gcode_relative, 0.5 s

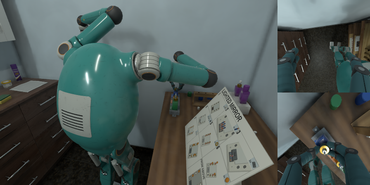R 448 -296 91, -1 0 -100, -43 -90 0, 17, tips 0 -17 144, 12 16 146, -12 17 146. L 283 330 319, 0 0 -100, 0 -100 0, 126, tips 0 75 145, 12 -74 147, -12 -74 147. Base. Camera -564 -470 559, 81 38 -45, 42 -91 -3

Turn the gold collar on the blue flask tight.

T1 G91 G1 X0.3 Y0.1 Z-0.1 A-0.1 B0.0 C-1.1 S21.9
T1 M100 (thumb) 0.0 -14.6 5.3
T1 M100 (index) 0.0 12.9 4.1
T1 M100 (middle) 0.0 11.7 3.3
